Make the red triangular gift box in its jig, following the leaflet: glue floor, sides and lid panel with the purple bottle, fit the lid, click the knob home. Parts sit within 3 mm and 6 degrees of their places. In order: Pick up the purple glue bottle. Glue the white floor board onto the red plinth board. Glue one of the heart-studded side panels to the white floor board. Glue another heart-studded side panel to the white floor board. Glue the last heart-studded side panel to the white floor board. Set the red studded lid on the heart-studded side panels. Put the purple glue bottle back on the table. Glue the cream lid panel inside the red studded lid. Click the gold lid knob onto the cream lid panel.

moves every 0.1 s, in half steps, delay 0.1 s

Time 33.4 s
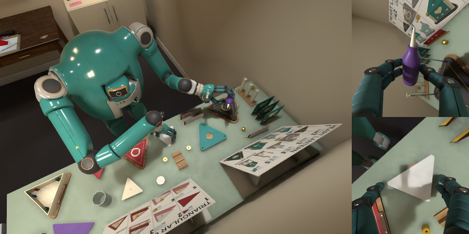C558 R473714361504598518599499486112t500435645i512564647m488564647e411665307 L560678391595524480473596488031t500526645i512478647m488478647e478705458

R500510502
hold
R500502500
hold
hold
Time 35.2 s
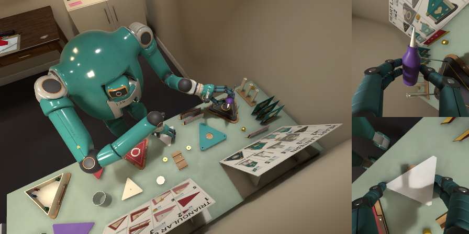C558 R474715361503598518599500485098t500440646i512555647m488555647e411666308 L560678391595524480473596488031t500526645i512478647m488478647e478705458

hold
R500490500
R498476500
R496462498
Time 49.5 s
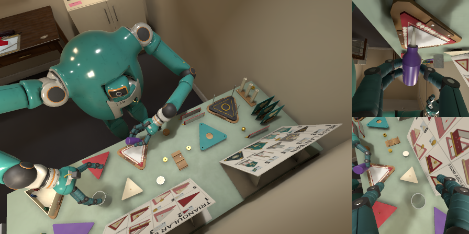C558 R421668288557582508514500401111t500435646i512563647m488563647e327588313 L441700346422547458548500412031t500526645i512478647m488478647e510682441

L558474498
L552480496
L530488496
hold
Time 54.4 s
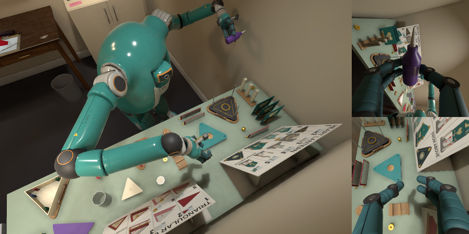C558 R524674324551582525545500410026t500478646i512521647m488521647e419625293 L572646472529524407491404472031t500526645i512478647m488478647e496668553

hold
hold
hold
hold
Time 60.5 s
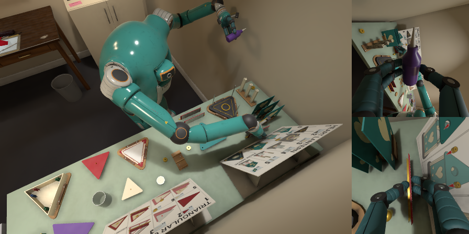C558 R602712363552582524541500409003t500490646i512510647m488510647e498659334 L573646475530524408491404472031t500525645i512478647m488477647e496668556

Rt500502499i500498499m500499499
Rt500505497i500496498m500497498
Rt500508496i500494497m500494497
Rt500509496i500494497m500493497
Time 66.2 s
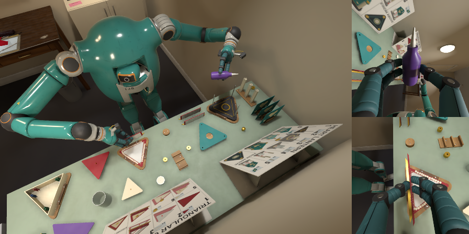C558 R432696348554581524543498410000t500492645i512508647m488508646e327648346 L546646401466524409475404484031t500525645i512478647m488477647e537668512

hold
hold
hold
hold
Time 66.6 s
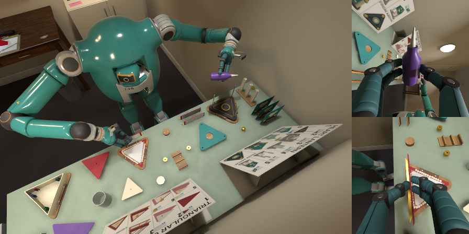C558 R432696347554581524543498410000t500492645i512508647m488508646e327648347 L546646400465525409475404484031t500525645i512478647m488477647e538668511

hold
R500514498
R502526498
R502536498500498500500
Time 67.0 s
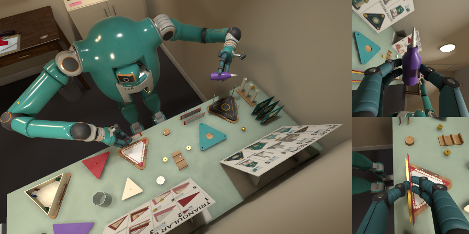C558 R432698347554581524543498410000t500492645i512508647m488508646e327648347 L546646400465524409475404484031t500525645i512478647m488477647e538668511

R502538496
R500534494
R500528496
R500518498
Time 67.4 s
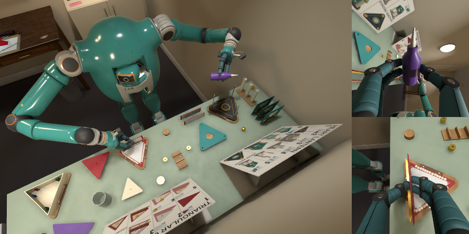C558 R432706346553581524543498410000t500492645i512508647m488508646e328653348 L546646400465525409475404484031t500525645i512478647m488477647e538668511

R502510498
hold
R500502500
hold
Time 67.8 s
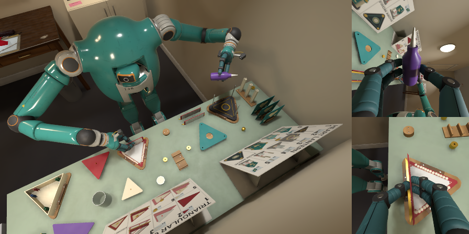C558 R432708346553581524543498410000t500492645i512508647m488508646e328654348 L546646400465524409475404484031t500525645i512478647m488477647e538668511

hold
R500502500
R500504500
R502506500
R502506500
R500506500
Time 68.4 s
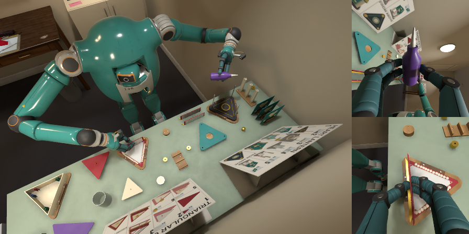C558 R433709346553581524543498410000t500492645i512508647m488508646e328655348 L546646400465524409475404484031t500525645i512478647m488477647e538668511

R500508500
R500508500
R500508500
hold
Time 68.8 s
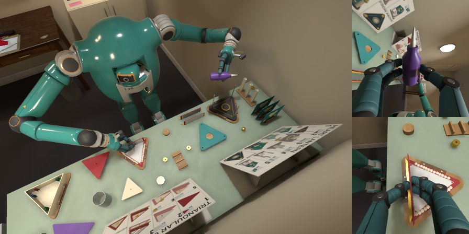C558 R433710346554581524543498410000t500492645i512508647m488508646e329656348 L546646400465524409475404484031t500525645i512478647m488477647e538668511

hold
Rt500506498i500495498m500496499
Rt500502499i500498499m500498499
Rt500499500i500501500m500501500
Rt500498500i500502500m500502500 Lt500489497m500509497
Rt500497500i500503500m500503500
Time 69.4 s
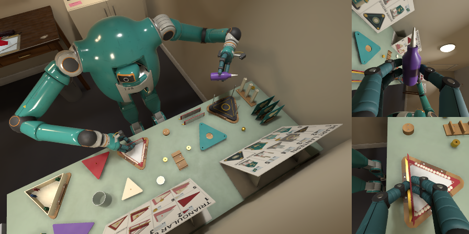C558 R433710346554581524543498410000t500491645i512508647m488509646e329656348 L546646400465525409475404484031t500525645i512478647m488477647e538668511

Rt500496500i500504500m500504500
Rt500492500i500507500m500507500
hold
hold
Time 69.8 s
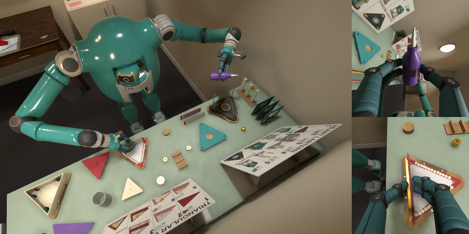C558 R433711346553581524543498410010t500486646i512513647m488513646e329656348 L546646400465524409475404484031t500526645i512478647m488477647e538668511

hold
hold
hold
R496482500
R492462497
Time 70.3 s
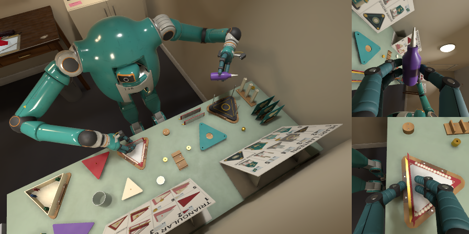C558 R433711346553581524543498410018t500482646i512517647m488517646e329656348 L546646400465524409475404484031t500526645i512478647m488477647e538668511

R492448495
R498444496498500500500
R516444499494500500500
R538452503490502501500t500496500i500504500m500504500
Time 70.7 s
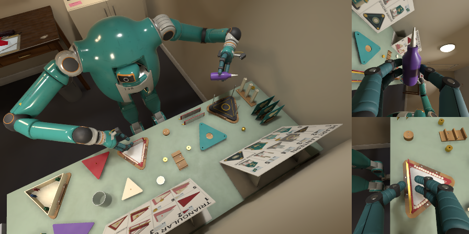C558 R431701345553581523543497410018t500482646i512517647m488517646e327650347 L546646400465524409475404484031t500526645i512478647m488477647e538668511

R566464509486502503500
R585476516482504503500
R594482525480506503500i500502500
R596488535478506500500
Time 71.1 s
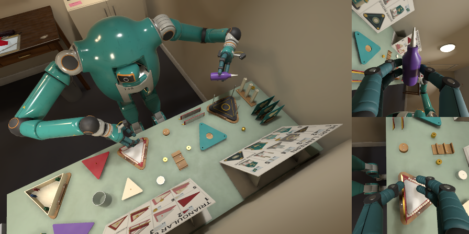C558 R444693347552584514542489410025t500478646i512520647m488520646e339651340 L546646400465525409475404484031t500526645i512478647m488477647e538668511

R593492547478504500500
R588494556480506501500
R588494562480506501500
R588498566480506501500
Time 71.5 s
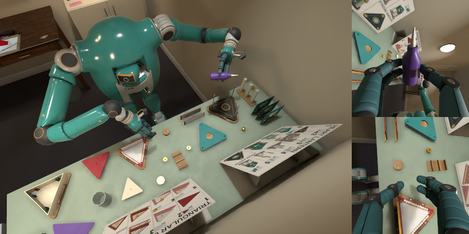C558 R464691356552586498538475411026t500478646i512521647m488521647e364658334 L546646400465525409475404484031t500526645i512478647m488477647e538668511

R583500568480506503500
R579504572480506505500
R577506576479508509500e648492538
R575510579481508513500
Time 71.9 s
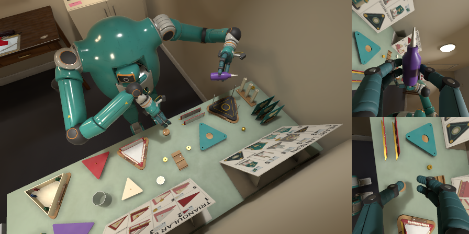C558 R482691370550585483535462414026t500478646i512521647m488521647e395661337 L546646400465525409475405484031t500526645i512478647m488477647e538668511

R570512581481508517500
R566516583481506519500e633478582
R562518585481506521500e624450583
R559520580482506521500e614426584
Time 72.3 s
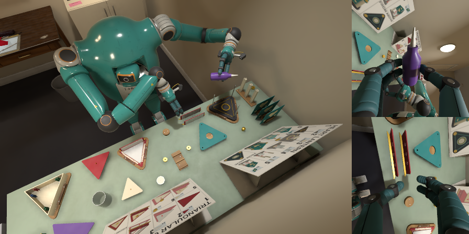C558 R497694387538587468535454419026t500478646i512521647m488521647e425658351 L546646400465525409475405483031t500526645i512478647m488477647e538668511

R549518568487504519500e593426581
R536516555491502517500e567442573
R520508531495502510500e535466545
hold
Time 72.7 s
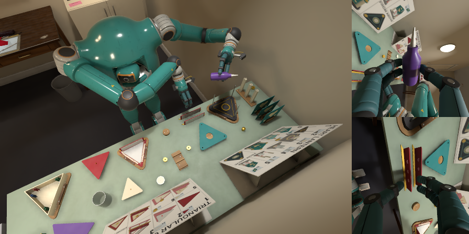C558 R507698401524587456540450423026t500478646i512521647m488521647e445643369 L546646400465525409475404484031t500526645i512478647m488477647e538668511

hold
hold
R507514492
R511530485
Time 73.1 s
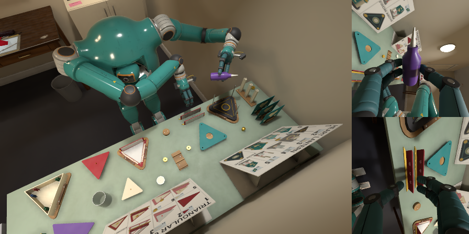C558 R508698402523587456540450423026t500478646i512521647m488521647e447642371 L546646400465525409475404484031t500526645i512478647m488478647e538668511

R512540479500502500500
R512542479
R511538481
R509534485
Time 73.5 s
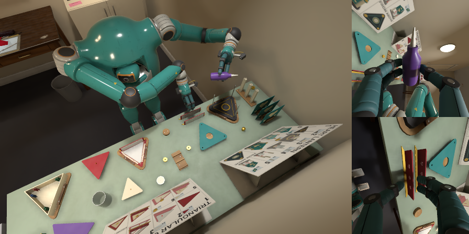C558 R510705398522587456539450423026t500478646i512521647m488521647e446645371 L546646400465525409475404484031t500526645i512478647m488477647e538668511

R507528488
R505520490
R503514492
R502510494
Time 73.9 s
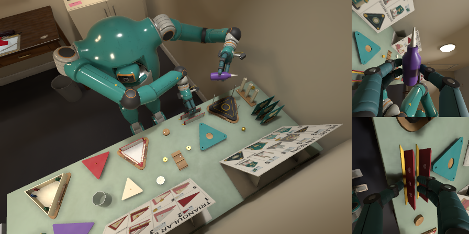C558 R512712396522587456539450423026t500478646i512521647m488521647e445648371 L546646400465525409475404484031t500526645i512478647m488477647e538668511

hold
hold
hold
R500498502
Rt500504500i500495500m500496500
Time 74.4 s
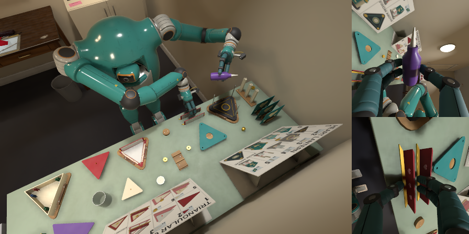C558 R512713395522587456539450423026t500478646i512521647m488521647e445649371 L546646400465524409475404484031t500526645i512478647m488477647e538668511

R500498502t500505500m500495500
Rt500505500i500495500m500495500
Rt500505500i500494500m500495500
Rt500505500i500495500m500495500
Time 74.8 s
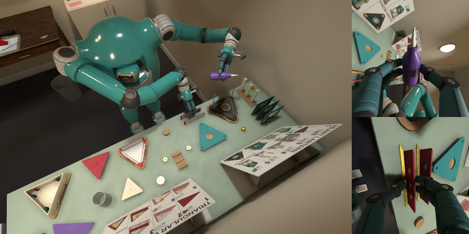C558 R512712395522587456539450423016t500483646i512516647m488516647e445649371 L546646400465524409475404484031t500526645i512478647m488477647e538668511

Rt500505500i500494500m500495500
Rt500505500i500494500m500495500
Rt500505500i500494500m500495500
Rt500505500i500494500m500495500
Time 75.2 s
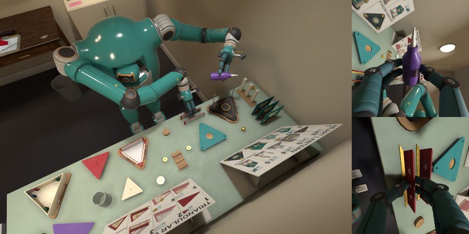C558 R512712395522587456539450423004t500489646i512510647m488510647e445649371 L546646400465524409475404484031t500526645i512478647m488477647e538668511

Rt500500499i500499500m500495500
Rt500503498i500496498m500498499
Rt500507497i500494497m500496498
Rt500510496i500493497m500495497
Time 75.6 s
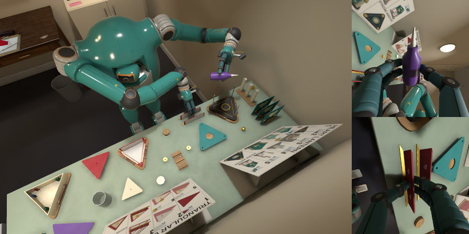C558 R512712395522587456539450423001t500490645i512507647m488508647e445649371 L546646400465524409475404484031t500526645i512478647m488477647e538668511

hold
Ri500493497m500494497
hold
hold
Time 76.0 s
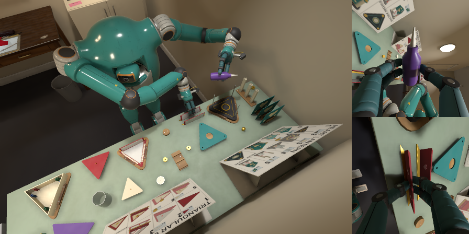C558 R512712395522587456539450423000t500491645i512507647m488508646e445649371 L546646400465524409475404484031t500526645i512478647m488477647e538668511

R498490502
R496476506
R493462514e506476496
R487450517500498500500
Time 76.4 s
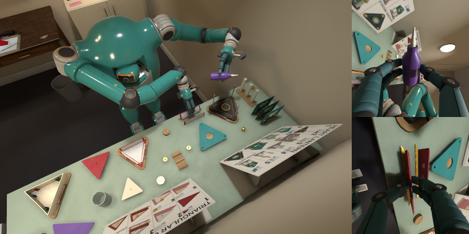C558 R512709396522587456539450422000t500491645i512507647m488507646e445648371 L546646400465524409475404484031t500526645i512478647m488478647e538668511

R477438510500492502500
R466432498500484504500
R455430479500472504500
R449432462500464506500
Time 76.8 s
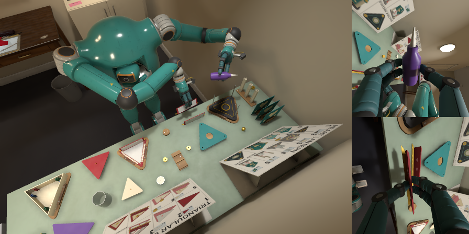C558 R506696397525587458547451427000t500491645i512507647m488507646e444641366 L546646400465524409475404484031t500526645i512478647m488478647e538668511

R443436450501458508500e438452415
R440444444501454508500
R436456437501452508500
R432468435501450510500
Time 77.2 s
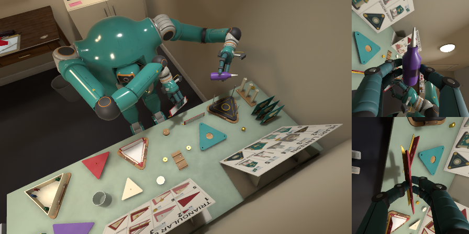C558 R494683387533589468570454445000t500491645i512507647m488507646e431632348 L546646400465524409475404484031t500526645i512478647m488478647e538668511

R431480433499448510500
R431488433499446510500
R431492431501446510500
R431492431501446510500
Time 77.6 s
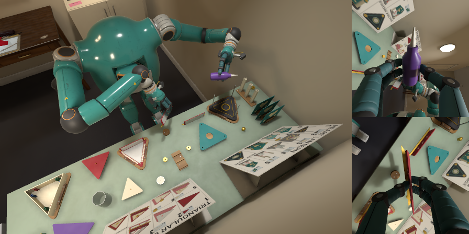C558 R479679373537591482588460476000t500491645i512507647m488507646e407628333 L546646400465524409475404484031t500526645i512478647m488477647e538668511

R431498431501446510500e371482477
R431502431499446508500e379482487
R431504431499446508500
R431510431501446510500
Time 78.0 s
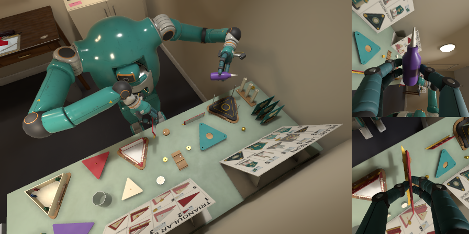C558 R464679358535594498593465513000t500491645i512507647m488507646e379625327 L546646400465524409475404484031t500526645i512478647m488478647e538668511

R433510429499446510500
R433518433499446510500
R432526435499446510500
R436536435499448510500
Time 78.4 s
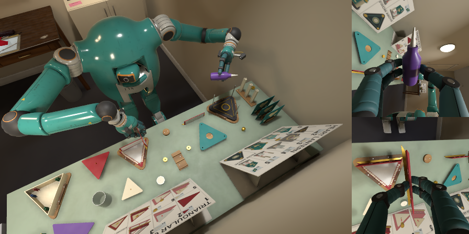C558 R449682344527596511583471548000t500491645i512507646m488507646e360624329 L546646400465524409475404484031t500526645i512478647m488478647e538668511

R438546438499450508500
R442550442501452508500
R451546450499460508500
R462538463500468506500
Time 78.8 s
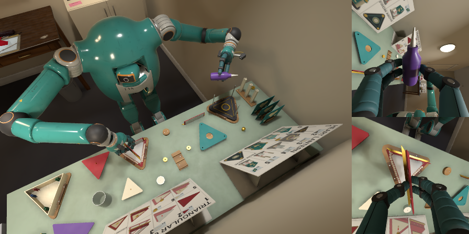C558 R436691331516597520563474574000t500491645i512507646m488507646e353628330 L546646400465525409475404484031t500526645i512478647m488478647e538668511

R479522481500482504500
R492508493
hold
R500500500498500500500
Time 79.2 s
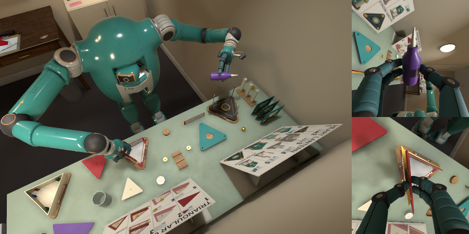C558 R432695328512597522555475580000t500491645i512507646m488507646e352630331 L546646400465524409475404484031t500526645i512478647m488478647e538668511

hold
R500502500
R502514502496500504500
R502528504491498507500
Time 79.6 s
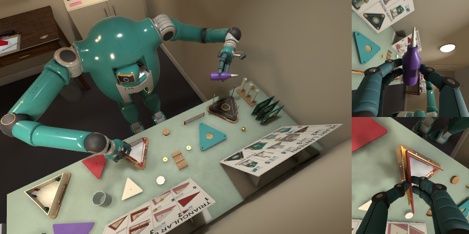C558 R432696328512597521555476580000t500491645i512507646m488507646e352630331 L546646400465524409475404484031t500526645i512478647m488477647e538668511

R502536504489498509500e518506495
R502540504489500507500e518508497
R504536504494500506500
R502532504
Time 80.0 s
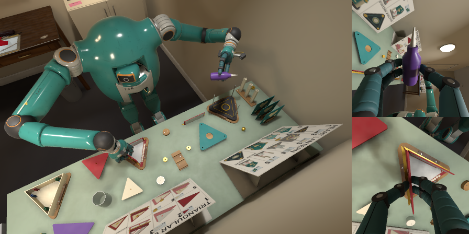C558 R432703329506599514555485582000t500491645i512507646m488507646e356631330 L546646400465524409475404484031t500526645i512478647m488478647e538668511

R502524504 Li500511496m500508498
R500512502498500500500
R500504500
hold
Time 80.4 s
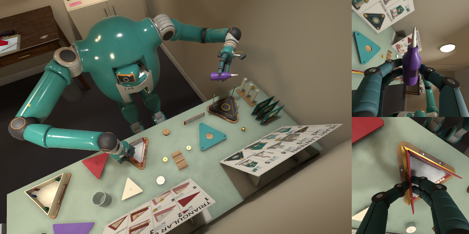C558 R433708329505599513555487582000t500491645i512507646m488507646e357634330 L546646400465524409475404484031t500526645i512478647m488477647e538668511

hold
R500502500
R500504500
R502504500
R502504500
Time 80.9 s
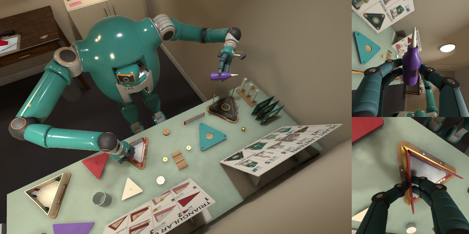C558 R433708329505599513555487582000t500491645i512507646m488507646e357634330 L546646400465524409475404484031t500526645i512478647m488477647e538668511

R500504500
R500506500
R500506500
R500508500
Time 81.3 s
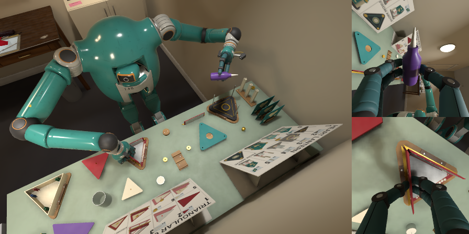C558 R433709329505599513555487582000t500491645i512507646m488507646e357635330 L546646400465524409475404484031t500526645i512478647m488477647e538668511

R500506500
R500506500
hold
hold
Rt500507497i500496498m500496498
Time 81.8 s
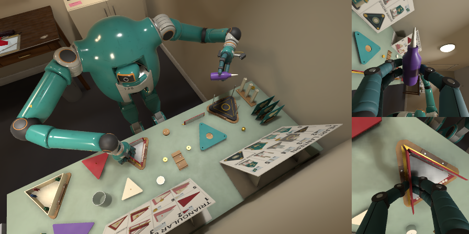C558 R433710329505599513555487582000t500491645i512506646m488507646e357636330 L546646400465524409475404484031t500526645i512478647m488477647e538668511

Rt500502499i500499499m500499499
Rt500499500i500501500m500501500
Rt500498500i500502500m500502500
Rt500497500i500503500m500503500
Rt500496500i500504500m500504500
Rt500493500i500508500m500506500
Rm500506500
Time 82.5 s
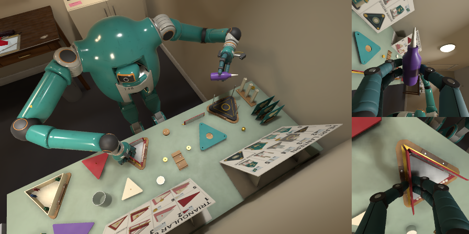C558 R433711329505599513555487582006t500488645i512510646m488511646e358636330 L546646400465524409475404484031t500526645i512478647m488477647e538668511

Rm500504501
hold
hold
hold
R500480498
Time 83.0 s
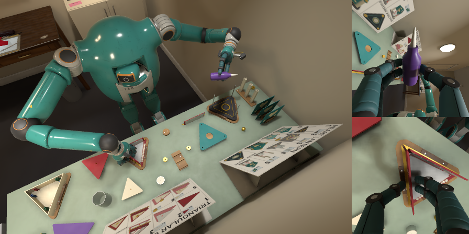C558 R433711329505599513555487582017t500482645i512517646m488517647e358636330 L546646400465524409475404484031t500526645i512478647m488477647e538668511

R498460498
R500444498500502498500
R504440500502506498500t500499500i500501500m500501500
R517446509500514494500
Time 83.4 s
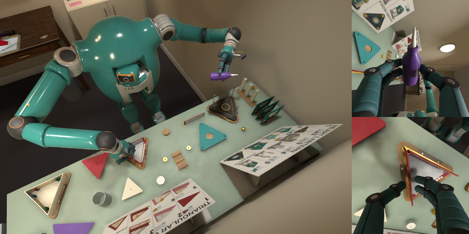C558 R433704329505599513555486582018t500482645i512517646m488517647e356632330 L546646400465524409475404484031t500526645i512478647m488477647e538668511

R533462522501524488500
R552478536501534482500e504496498
R565492545504544478500e512506497
R571500549509548483500
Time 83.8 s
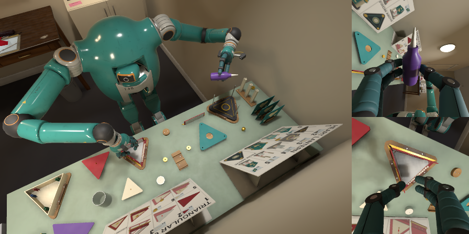C558 R440695333516598511567481572019t500481645i512518646m488517647e356629330 L546646400465524409475404484031t500526645i512478647m488477647e538668511

R573502551515548487500
R575502549523548494500
R573504547530548498500
R573504547534548500500
